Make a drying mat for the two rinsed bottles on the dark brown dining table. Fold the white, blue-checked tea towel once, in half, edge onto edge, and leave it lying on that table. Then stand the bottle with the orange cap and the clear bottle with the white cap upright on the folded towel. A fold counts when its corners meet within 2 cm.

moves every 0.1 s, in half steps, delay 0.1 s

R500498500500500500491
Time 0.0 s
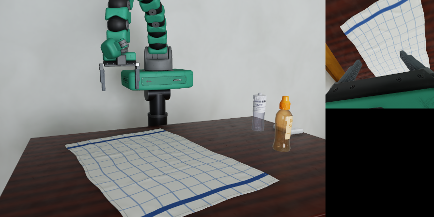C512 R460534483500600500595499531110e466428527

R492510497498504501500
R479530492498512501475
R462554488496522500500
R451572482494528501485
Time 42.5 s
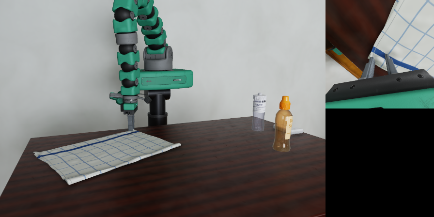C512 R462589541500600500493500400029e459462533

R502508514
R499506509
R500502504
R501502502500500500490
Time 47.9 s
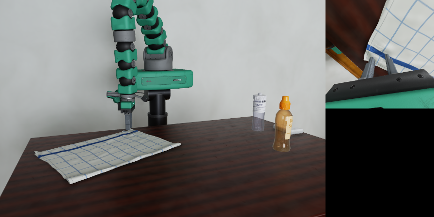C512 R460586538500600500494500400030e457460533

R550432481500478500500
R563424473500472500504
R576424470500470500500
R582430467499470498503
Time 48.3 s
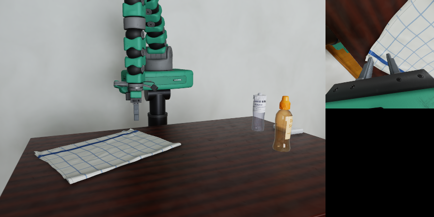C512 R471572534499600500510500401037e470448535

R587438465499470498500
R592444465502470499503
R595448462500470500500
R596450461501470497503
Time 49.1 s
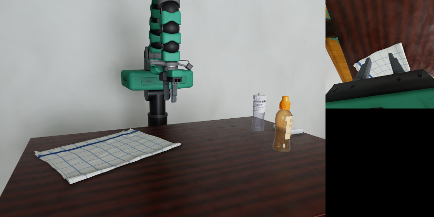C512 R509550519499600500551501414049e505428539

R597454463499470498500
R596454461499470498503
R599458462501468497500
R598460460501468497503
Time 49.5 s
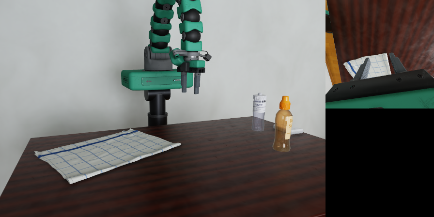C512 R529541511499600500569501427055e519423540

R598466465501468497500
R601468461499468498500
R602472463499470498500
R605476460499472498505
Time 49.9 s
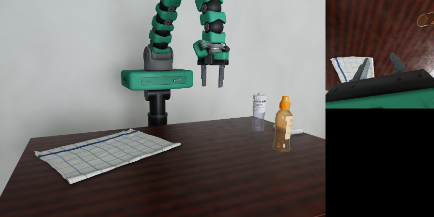C512 R550534503500600500584501445058e531422539

R604482458499474498500
R602490463499474498503
R604494463499472498500
R604500463499472498503
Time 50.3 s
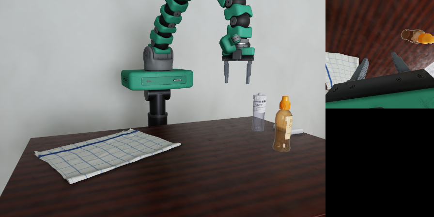C512 R571530494500600501593501462066e545427535

R606502459499470498500
R603504461499470498500
R594506465497474499500
R584510468497476499500
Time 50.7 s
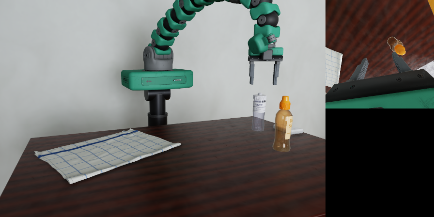C512 R593531486499600501599501483069e560438530

R572510474498480496500
R558510478498484496500
R538506486499490498500
hold
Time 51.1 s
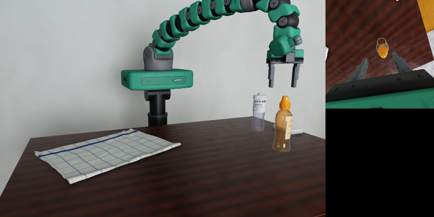C512 R607533480500600500600500497069e570451527

R502498499
hold
hold
hold
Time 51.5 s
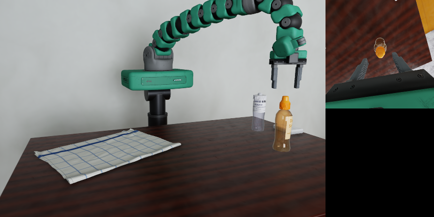C512 R608534480500600500600500497069e571455526

hold
R498496501
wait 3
R500518500500500500497
R501542497500500500496
R503562497500500500495
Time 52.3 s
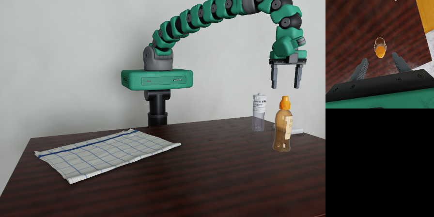C512 R608535480500600500600500497066e571455526

R501564497
R500556500
R500540500
R499520503
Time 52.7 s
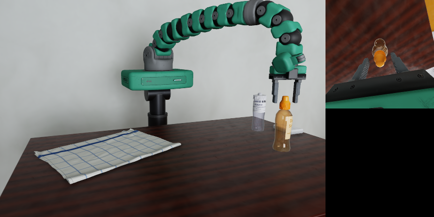C512 R608548479500600500600500497061e572464524

hold
R498496501500500500497
R500496500
R500498500500500500496
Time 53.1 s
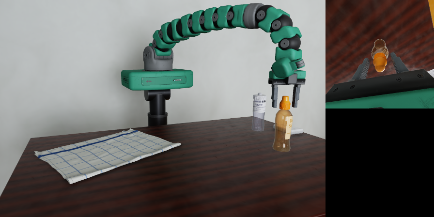C512 R608551479500600500600500497060e573466524

R499496503500500500496
R499496503500500500496
R501496502500500500496
R501498502500500500496
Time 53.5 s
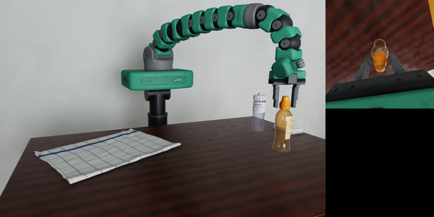C512 R608551479500600500600500497052e573466524

R498496501500500500496
R498496501500500500496
R500496500500500500496
R501498502500500500496
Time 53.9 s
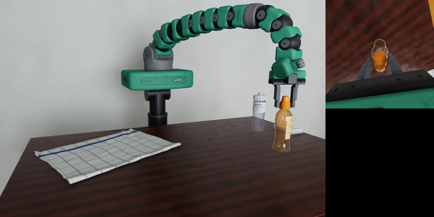C512 R608551479500600500600500497044e573466524

R499498503500500500496
R499496503500500500496
R500496500499500498496
R500496500499500498496
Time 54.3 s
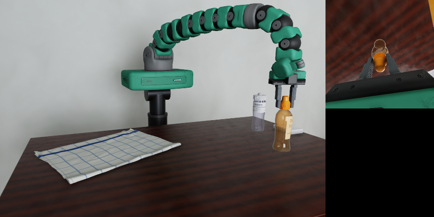C512 R608551479500600501600500497036e573466524

R498496501498500501496
hold
R501498502500500500496
hold
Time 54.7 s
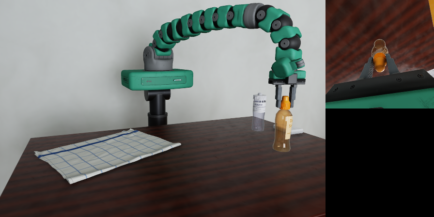C512 R608551479500600500600500497034e573466524

hold
R499496503500500500505
hold
R498492501
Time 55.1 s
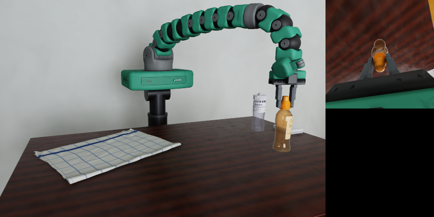C512 R608551479500600500600500497034e573466524

R493472499500502500500
R480448500500504500500
R454434500500508500500
R428438498500512500500
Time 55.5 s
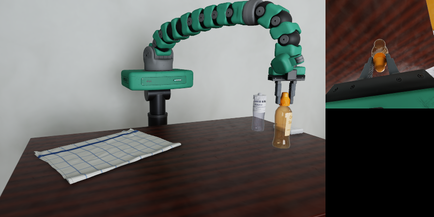C512 R607546479500600500600500496034e571461524

R405454492500512500500
R393478493501510502500
R390494492501510502500
R388498493501510502500
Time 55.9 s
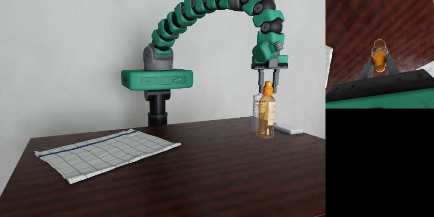C512 R589538478501600500599499488034e559446524

R391496494501510502500
R389498495501510502500
R388496493500510500500
R388496493500508500500
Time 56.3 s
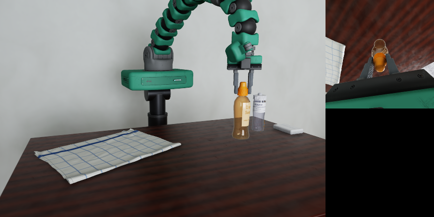C512 R566538477500600500598500481034e544439522

R389498495501508502500
R387498496501510502500
R388494493498510501500
R388496493498510501500
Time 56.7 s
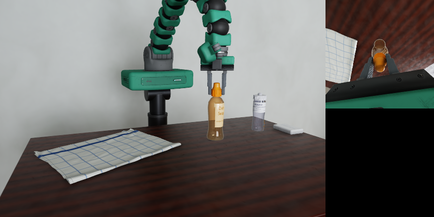C512 R542538475501600500597499474034e527435520

R391498494501510502500
R388498493501510502500
R389498495501510502500
R389498495501510502500
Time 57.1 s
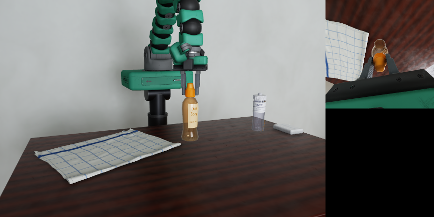C512 R519538474501600500594499467034e509433519

R389498495500510500500
R387498494500510500500
R391498494501510502500
R389498495501510502500
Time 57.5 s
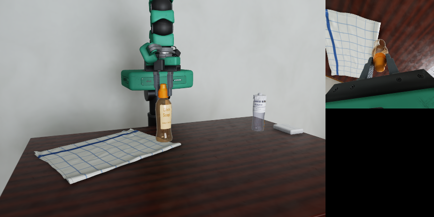C512 R496538472501600500592499461034e492434519

R389498495498510501500
R389498495498508501500
R388498493501508502500
R389500495501510502500
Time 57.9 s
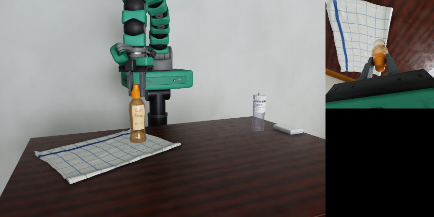C512 R473538471501600500589499454034e476435519

R391498494499510503500
R389498495498510501500
R391502494500510500500
R393510493499510503500
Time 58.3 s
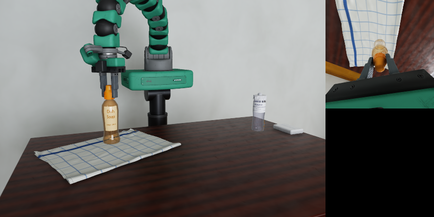C512 R450539470501600500586499448034e462440518

R412526496501510502500
R428532494499508503500
R450540495499506503500
R469534498498504501500
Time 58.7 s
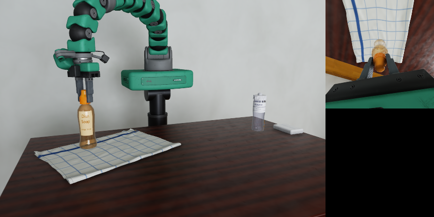C512 R430544469501600501582500442034e453449516

R487520499
hold
hold
R501498502
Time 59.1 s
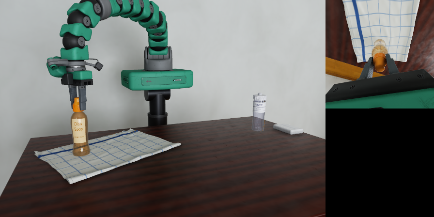C512 R426549468501600500581500441034e450454515

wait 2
R500498500
R503500501
hold
R501498502
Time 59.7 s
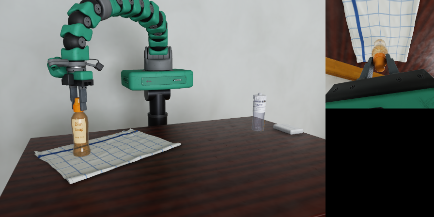C512 R426549468500600500581500441034e450454515

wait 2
R500500500
R500504500
R500508500
R499508503
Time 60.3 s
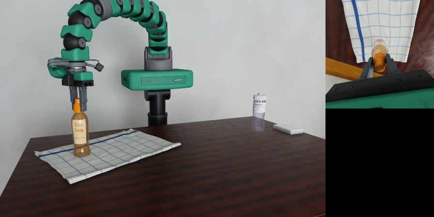C512 R426550468500600500581500441034e451454515

R499510503
R501496502
hold
R500498500
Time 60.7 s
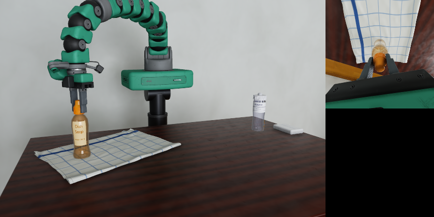C512 R426551468501600500581499441034e450455515

hold
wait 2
R501498502500500500527
hold
hold
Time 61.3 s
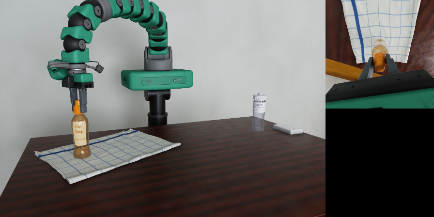C512 R426551468501600500581499441034e450455515

hold
hold
R498480501
R498452501
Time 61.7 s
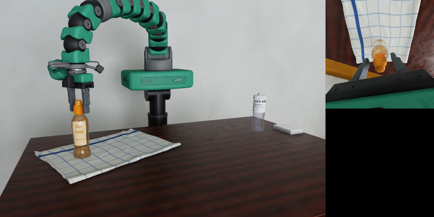C512 R426551468501600500581500441061e451455515

R503420503
R509398505500502500503
R532408515500496500500
R567440530500488500504
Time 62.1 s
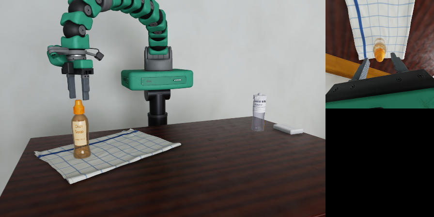C512 R427537469500600499580499440061e451445518

R593472541502484499500
R605492547502482499500
R606500544502482499500
R609502547502482499505
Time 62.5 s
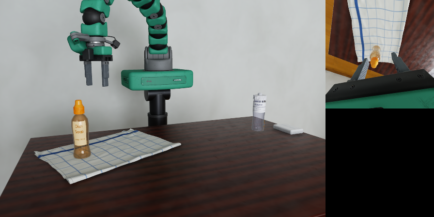C512 R444530476500600499586500449065e458431525

R608500545502482499500
R610502544501482497500
R608502545501484497500
R609504547501484497504
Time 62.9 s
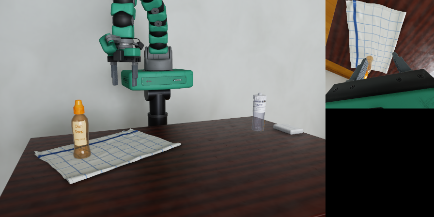C512 R467530485499600500592501461070e470425530

R608504543499482498500
R606502546501482497503
R610500544501482497500
R609504547502482499500
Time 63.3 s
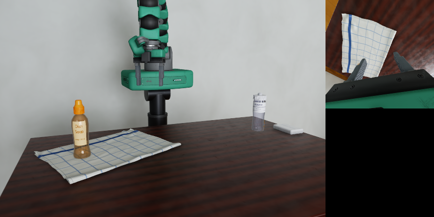C512 R489532494500600499596500472077e484421534

R609504547500482500500
R609504547499482498504
R608502545501484497500
R610502544501484497500
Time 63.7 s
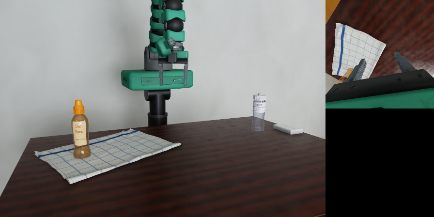C512 R511533504499600499599501485081e502419539

R610502544501482497500
R611502546501482497505
R611504546501482497500
R609504547499482498500
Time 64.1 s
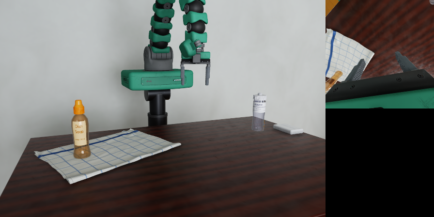C512 R534534513499600500600501497086e519418544

R608504545499482498500
R608504545502482499504
R611504546502482499500
R611504546499482498500
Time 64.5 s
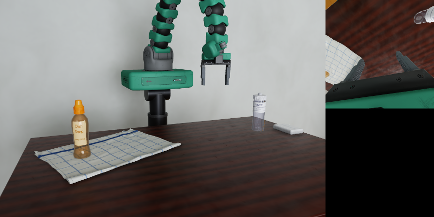C512 R556535522499600500600501510090e537419550

R611502546499482498500
R610502544501482497505
R611504546501482497500e573518528
R607508548501484497500e571520529
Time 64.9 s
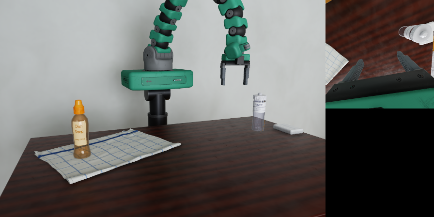C512 R579536531499600499597501523095e555422558

R611510546499482498500e575524533
R609510543499482498500
R591512540501486497500
R570510531501490497500
